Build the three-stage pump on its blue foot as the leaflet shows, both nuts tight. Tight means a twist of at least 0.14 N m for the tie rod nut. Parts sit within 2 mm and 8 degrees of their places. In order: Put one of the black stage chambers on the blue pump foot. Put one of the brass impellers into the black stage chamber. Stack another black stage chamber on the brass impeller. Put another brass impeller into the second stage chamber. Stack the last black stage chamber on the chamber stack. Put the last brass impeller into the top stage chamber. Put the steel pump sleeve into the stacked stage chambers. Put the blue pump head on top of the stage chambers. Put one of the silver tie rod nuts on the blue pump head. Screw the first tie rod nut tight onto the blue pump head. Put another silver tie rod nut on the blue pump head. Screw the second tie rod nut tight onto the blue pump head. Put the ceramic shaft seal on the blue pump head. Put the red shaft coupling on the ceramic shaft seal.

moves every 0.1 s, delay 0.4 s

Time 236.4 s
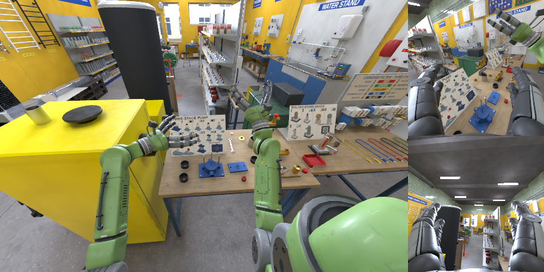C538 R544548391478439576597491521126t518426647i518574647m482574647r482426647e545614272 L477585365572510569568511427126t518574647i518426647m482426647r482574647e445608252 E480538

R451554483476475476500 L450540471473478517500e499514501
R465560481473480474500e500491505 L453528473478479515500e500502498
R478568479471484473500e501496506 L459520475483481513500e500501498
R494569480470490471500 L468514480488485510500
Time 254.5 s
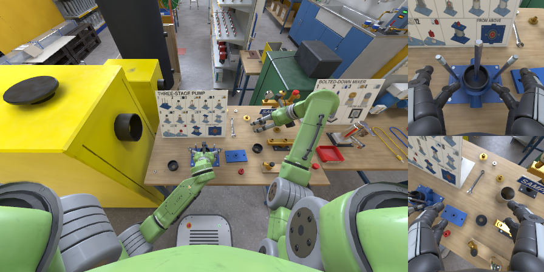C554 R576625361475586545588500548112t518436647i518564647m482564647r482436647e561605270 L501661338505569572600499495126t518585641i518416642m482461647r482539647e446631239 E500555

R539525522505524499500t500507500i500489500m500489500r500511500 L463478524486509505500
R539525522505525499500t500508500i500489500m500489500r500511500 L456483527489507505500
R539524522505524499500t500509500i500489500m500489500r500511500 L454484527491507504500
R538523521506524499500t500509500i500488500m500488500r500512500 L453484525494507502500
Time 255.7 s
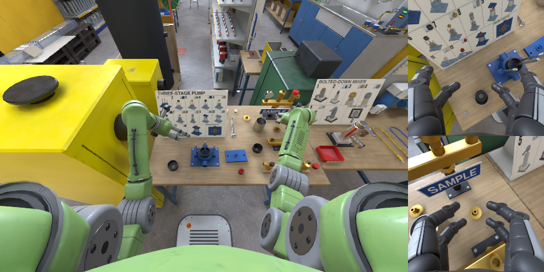C554 R625658390531576557588500452045t518466647i518527647m482527647r482473647e570615285 L458633353525588540586499449126t518585641i518416642m482461647r482539647e450616260 E500555

Rt500509498i500494498m500494498r500506498
Rt500499502i500509503m500509503r500491503
Ri500507502m500507502
hold
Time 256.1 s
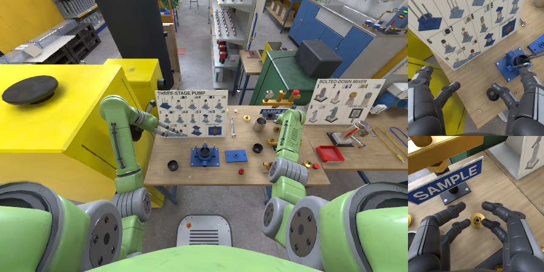C554 R626666397532576557587500450028t518474646i518518645m482518645r482482645e572614291 L447630355529587541583499444126t518585641i518416642m482461647r482539647e446613264 E500555

hold
hold
R500501499500494500500r500499500
R501504499500486500500 L499499499
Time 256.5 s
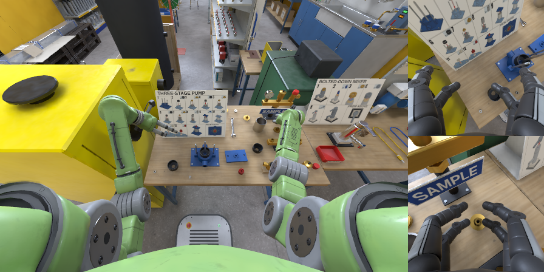C554 R626667398533576557587500450025t518478646i518520646m482520646r482480646e572614292 L446629356528586542582500443126t518585641i518416642m482461647r482539647e446613265 E500555

R502507499500480500500
R502509499500476501500
R502509500500475501500
R502509500500475500500
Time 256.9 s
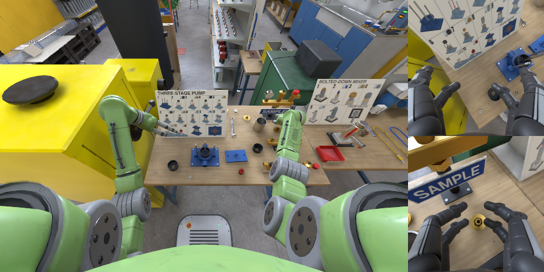C554 R626667398531576558589500454029t518477647i518523646m482523646r482478646e573614292 L447629356528586542583500444126t518585641i518416642m482461647r482539647e446613265 E500555

R501509500501479500500
R501508499501484501500 L499500499
R500510498500491500500
R499511498500497500500
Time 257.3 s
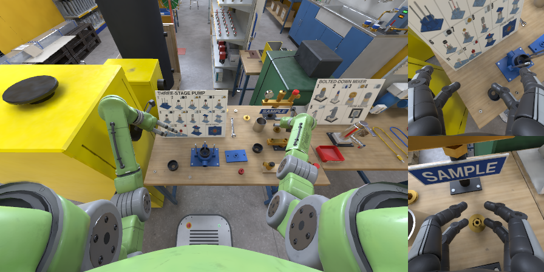C554 R626671398507576565599500489029t518477647i518523646m482523646r482477646e579613293 L446629356528586542583500444126t518585641i518416642m482461647r482539647e446613265 E500555

R498508498
hold
R499499499
hold
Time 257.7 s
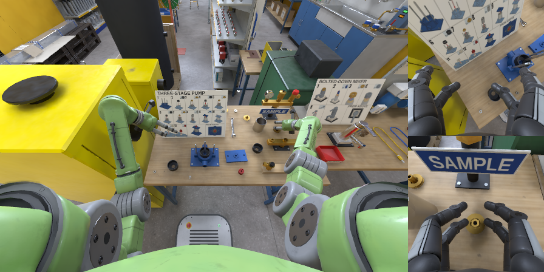C554 R626675399494575565600500509029t518477647i518523646m482523646r482477646e586610296 L446629356528586542583500444126t518585641i518416642m482461647r482539647e445613265 E500555

Rt500488500i500510500m500493501r500508500
Rt500477501i500515502m500494501r500506501
Rt500478501i500515502m500493501r500507501
Rt500479500i500515501m500492500r500508500
Rt500485499i500515500m500492499r500508499
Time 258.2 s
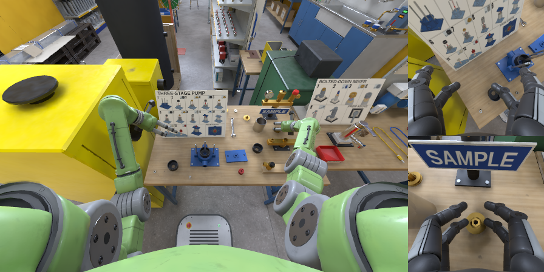C554 R626678398494575565600500509029t518477647i518523646m482523646r482477646e587610297 L446629356528586542583500444126t518585641i518416642m482461647r482539647e446613265 E500555

Rt500488500i500515500m500494499r500508499
Rt500491500i500515499m500491498r500510498
Rt500493500i500515498m500488497r500511497
Rt500493500i500514498m500487496r500513496
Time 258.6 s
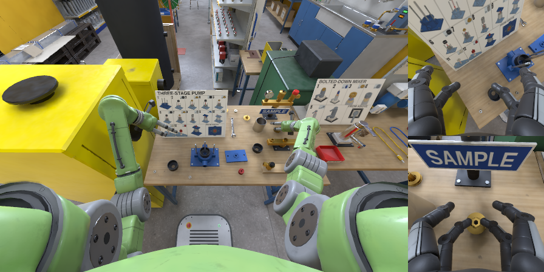C554 R626678399494575565600500509074t518450648i518541648m482515648r482485648e587610297 L446629356528586542583500444126t518585641i518416642m482461647r482539647e445613265 E500555

Rt500493499i500511498m500486494r500514494
Rt500493499i500508498
Rt500493499i500506499
hold
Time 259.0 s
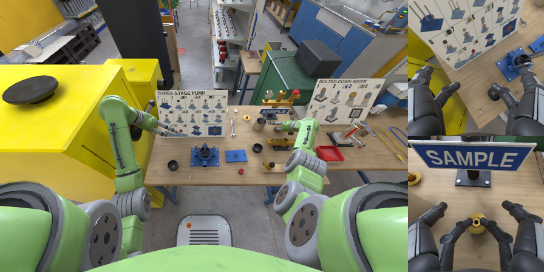C554 R626678399494575565600500509104t518438647i518559647m482514648r482487648e587610297 L446629356528586542583500444126t518585641i518416642m482461647r482539647e446613265 E500555

R499497499
R500486498
R502473495
R505469485
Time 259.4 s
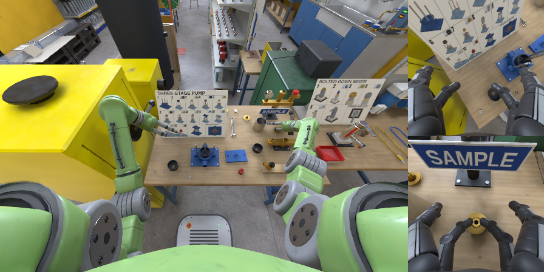C554 R626678399494575565600500509124t518429646i518569645m482514648r482487648e587610297 L446629356528586542583500444126t518585641i518416642m482461647r482539647e446613265 E500555

R504470476500501499500
R486474475
R464479479
R452483482
